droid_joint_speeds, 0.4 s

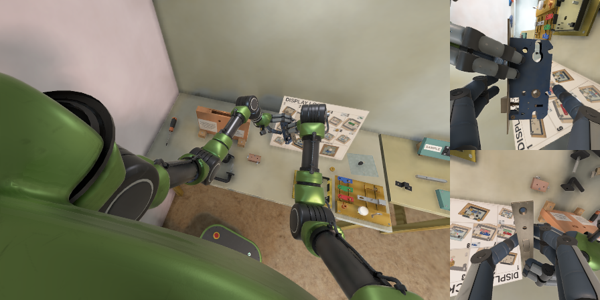R joints -19 25 84 -22 -85 -98, 665 -21 269, 18 38 -91, -54 81 23, 7, tips 0 -12 144, 12 13 146, -12 13 147. L joints -3 26 66 32 -78 -74, 689 12 253, 31 -91 -27, -4 27 -96, 88, tips 0 55 145, 12 -50 146, -12 -50 146. Torso joints 791. Base. Camera 94 30 978, 42 22 -88, 46 -89 0

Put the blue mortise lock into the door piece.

[0.00, 0.00, 0.02, 0.01, 0.00, -0.05, 1.00, 0.000, 0.000, 0.000, 0.000, 0.000, 0.000, 0.000, 0.000, 0.000, 0.04, -0.03, 0.07, 0.01, -0.05, -0.02, 0.32, 0.000, 0.000, 0.000, 0.000, 0.000, 0.000, 0.000, 0.000, 0.000, 0.000, 0.000, 0.000, 0.000]
